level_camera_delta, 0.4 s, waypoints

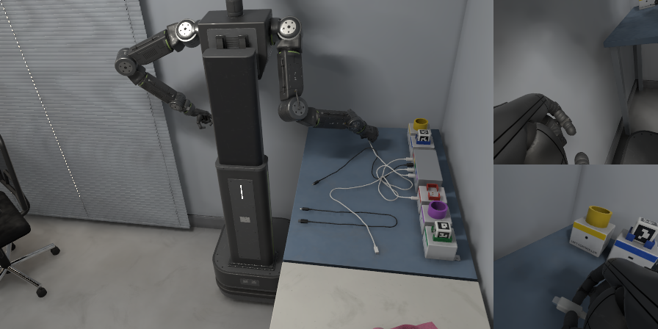R 461 1110 1696, 2 89 45, 100 0 -4, 3, tips 16 27 90, 16 48 92, 6 38 53, -8 36 47, -18 35 42. L -290 1077 1851, 22 94 -26, -76 0 -65, 13, tips 14 -21 90, 15 -58 91, 6 -37 62, -8 -33 55, -18 -33 50. Base. Camera 1152, -5 58 81, 100 9 0

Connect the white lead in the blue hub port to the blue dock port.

R513482486499543500497t501513493i502488492m500500500r500500500l501499501 L500500500500500500501t500500500i500500500m500500500r500500500l501500499 B500500500
